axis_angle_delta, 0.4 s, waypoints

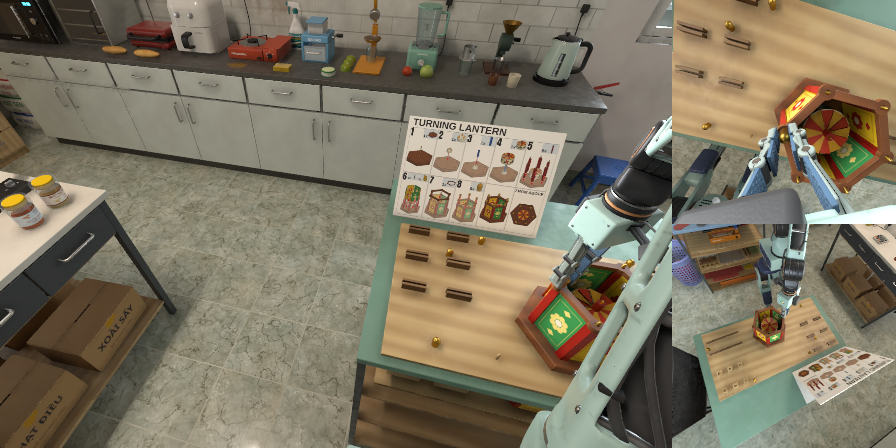R 473 -184 200, 1 0 -100, 50 -87 0, 17. Base. Camera -2 155 720, 68 17 -71, 25 -97 0

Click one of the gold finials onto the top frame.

position: 0.0 0.0 -1.3; rotation: 0.40 0.90 0.15 0.1; gripper: 0.9
base: 0.0 0.0 0.0
